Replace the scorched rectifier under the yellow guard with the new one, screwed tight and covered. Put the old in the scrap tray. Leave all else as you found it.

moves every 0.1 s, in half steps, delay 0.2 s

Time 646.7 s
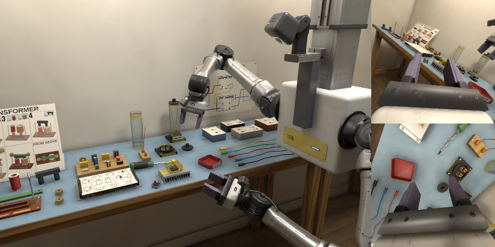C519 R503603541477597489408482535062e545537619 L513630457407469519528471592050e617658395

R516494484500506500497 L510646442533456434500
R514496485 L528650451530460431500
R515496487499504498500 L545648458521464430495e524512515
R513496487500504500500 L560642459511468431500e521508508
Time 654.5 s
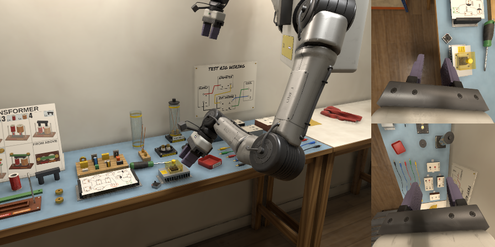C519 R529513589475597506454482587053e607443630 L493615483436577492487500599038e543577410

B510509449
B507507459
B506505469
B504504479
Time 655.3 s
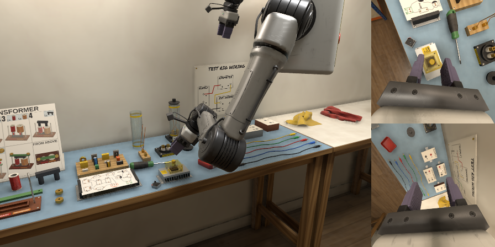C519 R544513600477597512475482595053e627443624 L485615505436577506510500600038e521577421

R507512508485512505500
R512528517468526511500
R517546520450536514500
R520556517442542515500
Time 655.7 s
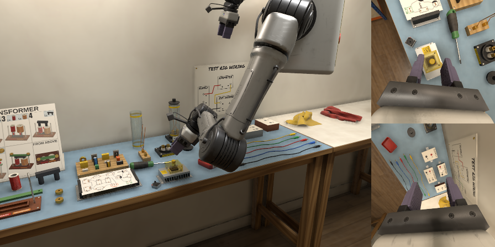C519 R545514602475597506481489598053e632450628 L485615505436577506510500600038e521577421

R515550508449536511500
R508538498462526506500
R503532495468520504500
R504532494470518504500
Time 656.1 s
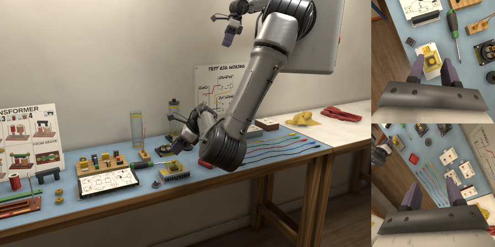C519 R549525604464591478507526596053e645476635 L486615505436577506510500600038e521577421

R504534492467520502500e521662499
R496548474448526502500e516688484
R491566453426534499500e518674465
R481562428415532496500e510642459
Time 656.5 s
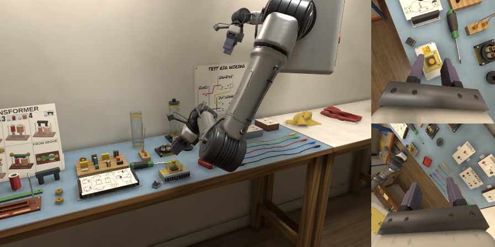C519 R549532602457582461520551584053e649509634 L486615505436577506510500600038e521577421

R469542413412524495500e492612463
R456510399410514494500
R449480390407504493500
R446450387407494493500
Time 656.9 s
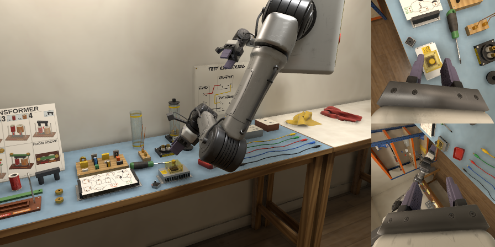C519 R544543586448547429536588532053e647537625 L486615505436577506510500600038e521577421

R447428391407488493500
R449412401410480488500
R452402411413472484500e386594422
R454394423415468479500
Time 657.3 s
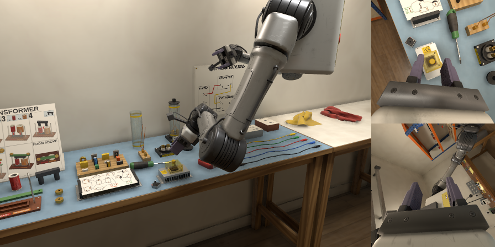C519 R532532562454492412542585470053e628562613 L486615505436576506510500600038e521577421

R451392434416466475500
R438402457419470466500
R424418479423476458500
R405442500426488448500
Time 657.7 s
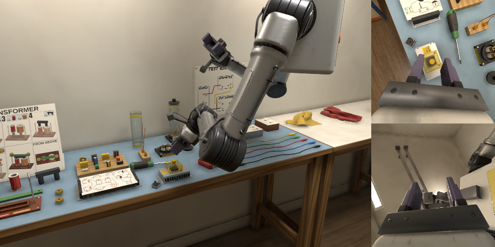C519 R521509546468444424565545440053e603576596 L486615505436576506510500600038e521577421

R387468516429496439500
R380498527433504431500
R378524532438508428500
R385550527443510424500
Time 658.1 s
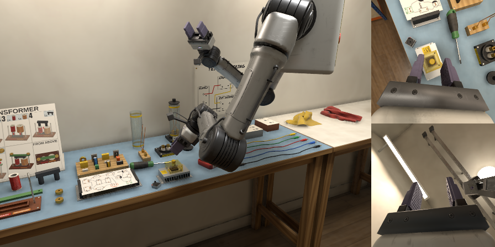C519 R496498547442428462574471440053e588578584 L485615505436576506510500600038e521577421

R394570522447512421500e458492482
R405588512448512420500e457492478
R418598502450512419500
R439608488454512416500
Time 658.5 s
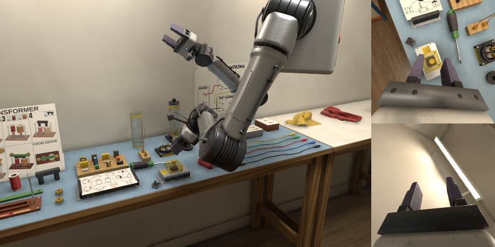C519 R475509551411457488544421457053e578577578 L486615505436576506510500600038e521577421

R457614478457512415500e457494445
R481618473463514413500e460492442
R502616468467516412500e460490437
R525606467474518414500e464488447
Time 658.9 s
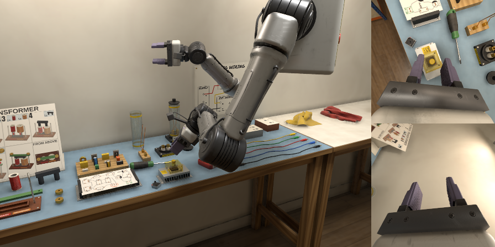C519 R463535546403523502477403491053e568576566 L485615505436576506510500600038e521577421

R541594472482520420500e466486461
R546570481490518432500e474486471
R542550486495514447500
R525524494498508469500
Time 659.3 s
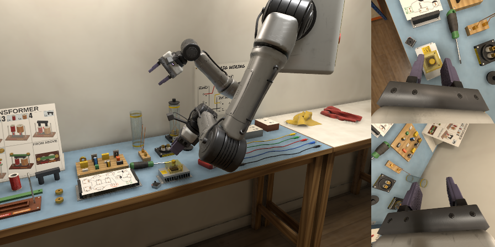C519 R469554540428569506431428509053e562573557 L485615505436576506510500600038e521577421

R510508499
hold
hold
L490514501501502502496
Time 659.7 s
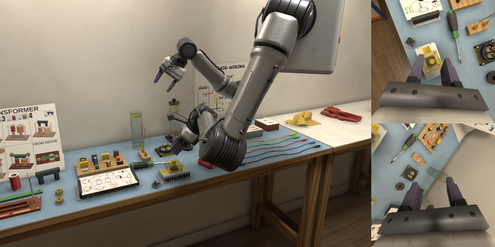C519 R474558539443582508419442514053e560572555 L485615505436577506510500600038e521577421

L480530502501502504494
L478540503501502504500
L484544503
L492536501501502502500
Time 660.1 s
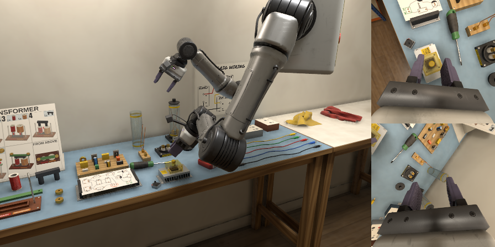C519 R474558539443582508419442514053e560572555 L483619505435575507510500599038e521577421

L498524501
L502512499
hold
L500500500
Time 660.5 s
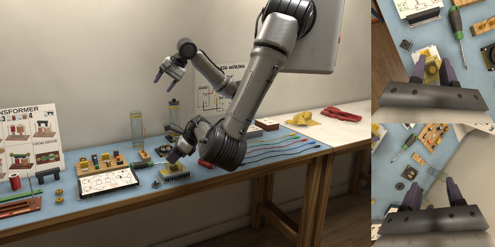C519 R474558539443582508419442514053e560572555 L481626505434575508512500599032e522577422

L500500500500500500468
hold
hold
hold
hold
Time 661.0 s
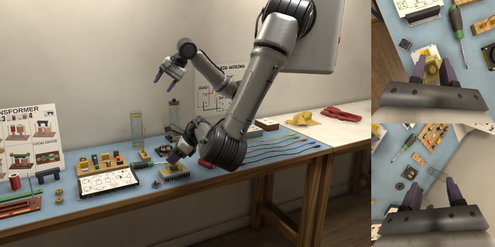C519 R474558539443582508419442514053e560572555 L481626505434575508512500599028e522577422

hold
hold
hold
hold
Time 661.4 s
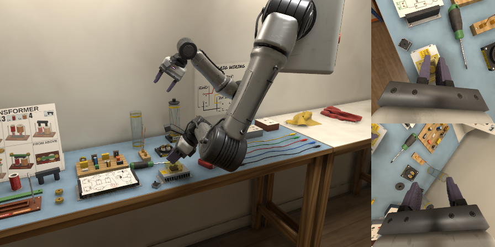C519 R474558539443582508419442514053e560572555 L481626506434575508512500599015e522577422

hold
L499480498
L497460499
L485452499
L467456502
L438476504
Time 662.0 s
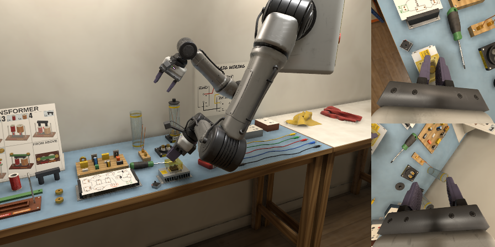C519 R474558539443582508419442514053e560572555 L481621505434575508512500599015e520576421

L413500503
L403512505
L409518505500500500500
L434538503
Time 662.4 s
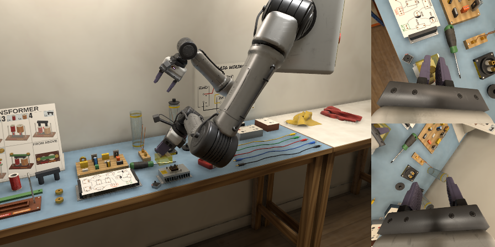C519 R474558539443582508420442514053e560572555 L466617506434575508511500599015e512572424

L461558502
L485562501
L496550501
L502536499
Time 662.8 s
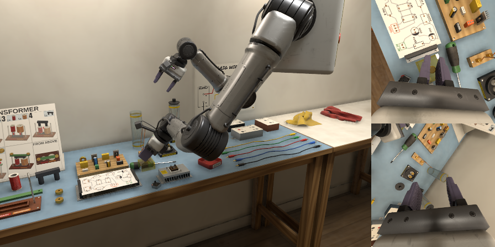C519 R474558539443582508420442514053e560572555 L453627507434575507511500599015e510572429

L503522501
L503512501
hold
hold
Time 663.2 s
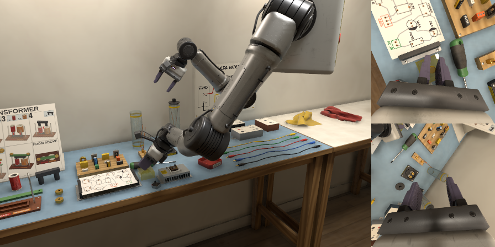C519 R474558539443582508419442514053e560572555 L453633507434575508511500599015e512573431

L501500497500500500517
hold
hold
hold
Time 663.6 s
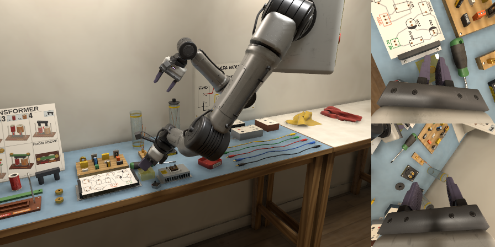C519 R474558539443582508419442514053e560572555 L453633507434575508511500599015e512573430

hold
hold
hold
hold
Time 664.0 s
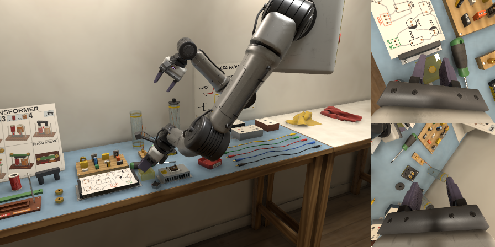C519 R474558539443582508419442514053e560572555 L453634506434575508511500599032e512573430

L500476500
L502456506500496500505
L506460532499482498500
L514478563500466494509
L521494582501456496500
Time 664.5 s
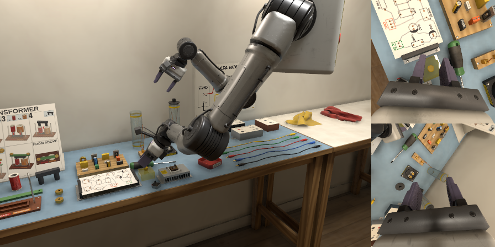C519 R474558538443582508420442514053e560572555 L454627509434575504506500600032e511573432

L522506579501456497506
L519508563499464498500
L512504544498476501500
L507502521498488501500
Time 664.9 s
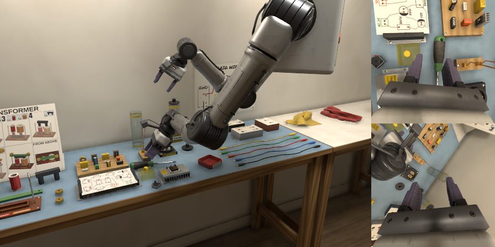C519 R474558539443582508419442514053e560572555 L458627525438577485476500597044e515575457

L502502508500496500500
hold
hold
L489520497
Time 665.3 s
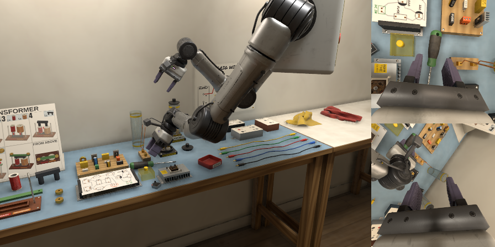C519 R474558539443582508420442514053e560572555 L459628528439577480470500595044e515574462

L479540494500502500500
L480550496
L487552498
L494542500
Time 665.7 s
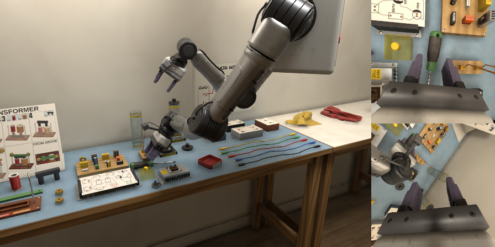C519 R474558539443582508420442514053e560572555 L456635527439577481471500596044e515573465

L500526500
L500512500
hold
hold
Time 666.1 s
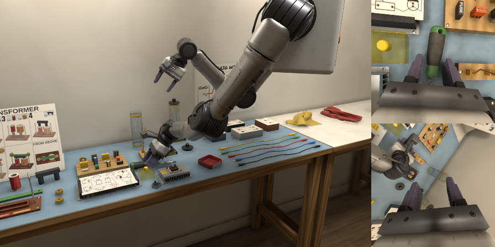C519 R474558539443582508419442514053e560572555 L455641527439577481471500596044e516573469

L500500500500500500460
L502500499500500500460
L502500499500500500460
hold
hold
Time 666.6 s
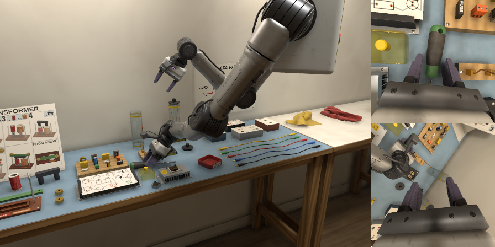C519 R474558539443582508419442514053e560572555 L455641527438577481471500596044e516573469

L498500501500500500465
hold
hold
hold
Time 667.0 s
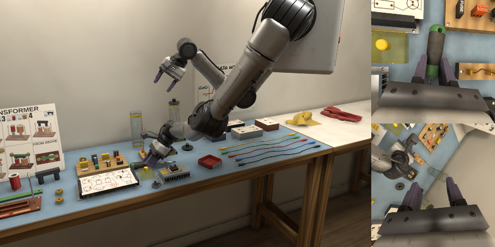C519 R474558539443582508419442514053e560572555 L455641527439577481471500596027e516573469

L500500500
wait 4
R500504494497500491500 L500478500
R502508487496500480500 L502456499501502504500
R502510480496500474500 L509440495504510518500
R505512475494502470500 L522434491504520532500
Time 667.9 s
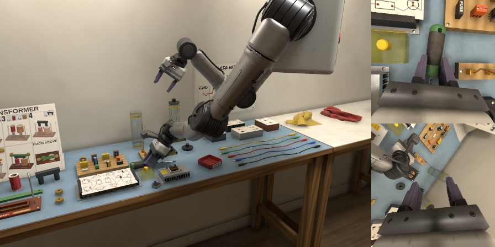C519 R474559538447584507417447515053e558571553 L455638527438576482471500596027e516573466

R506512473494502468500e466474500 L534436489506524542500
R503510472494500468500e454456564 L537438490505524547500
R503512478496502468500e447436602 L539436491504524549500
R505512482496502468500e453432583 L539436489502522552500
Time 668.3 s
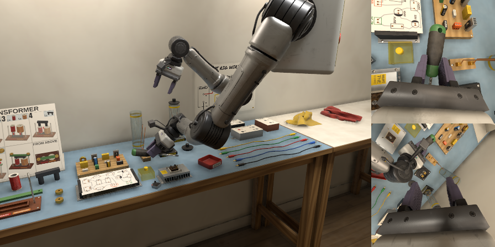C519 R475561532467594503407467517053e551564556 L460624525420559494486491599027e517577449

R506512479493502466500e459440549 L538438488501520554500
R507510477493502466500e463446527 L540438487501518554500
R505510477493502466500e466450513 L542434488499516555500
R505510475494502468500e469454502 L542434488499514555500
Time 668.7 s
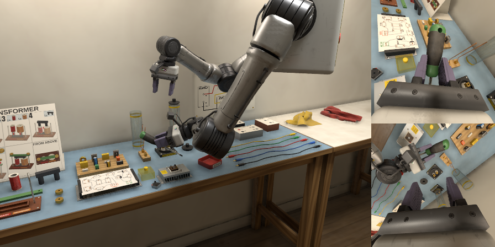C519 R476564527491600500402491519053e541551568 L469611523404525509506489599027e517578439

R505508477494502470500e471460495 L542436488499512555500
R505506477494502470500e473462490 L544438488499508555500
R503506482496502476500e479470488 L538446488499504549500
R502504487496502482500e486478490 L528458491500502538500
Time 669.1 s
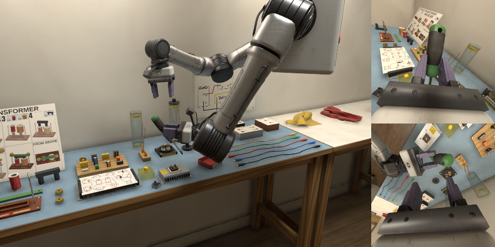C519 R477566522514599496403515521053e535542567 L478596520403485519520495598027e516577434

R502502493497500491500 L515476495501502521500
hold
hold
hold
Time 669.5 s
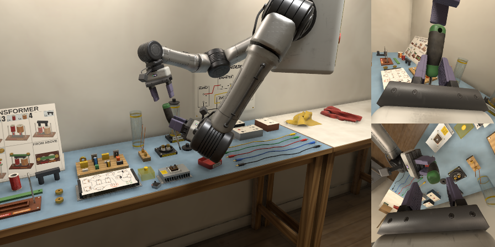C519 R477567520525597494406526521053e533539566 L483589518409463520522499598027e515576433

hold
R507524496504500499500e501498508
R513550494506500498500e503498516
R517564494e504500520
R516562497e507500521
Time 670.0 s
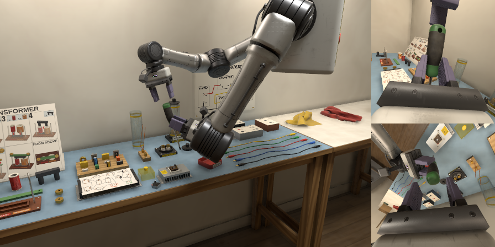C519 R478570519526597496406526521053e533539567 L483589518409464520522499598027e515576433

R515550499e507506515
R510534499
R504518499
hold
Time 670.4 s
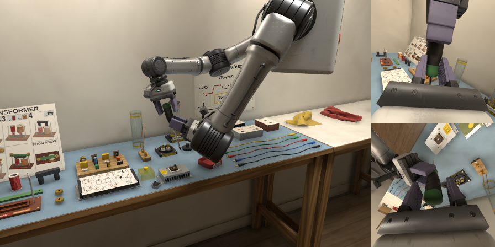C519 R482582519526596496406526522053e535540570 L483589518409464520522499598027e515576433

hold
R500500500500500500460
R500500500500500500460
R500500500500500500460
hold
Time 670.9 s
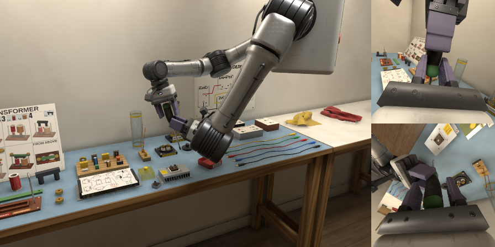C519 R482584519526596496406526522053e535541570 L483589518409464520522499598027e515576433

R500500500500500500460
R500498500500500500464
hold
hold
